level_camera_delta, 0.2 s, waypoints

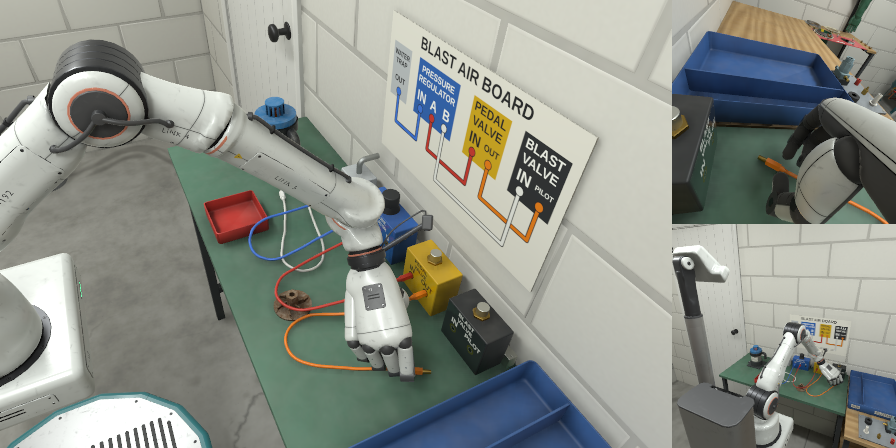R 138 767 489, 32 95 0, -1 0 -100, 10, tips 24 44 155, 25 89 156, 9 61 105, -14 57 94, -31 55 85. Base. Camera 796, 1 67 74, 100 -1 0

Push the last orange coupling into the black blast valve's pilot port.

R508518489500507500499t500500500i500500501m500500500r500500499l501500499 B500500500
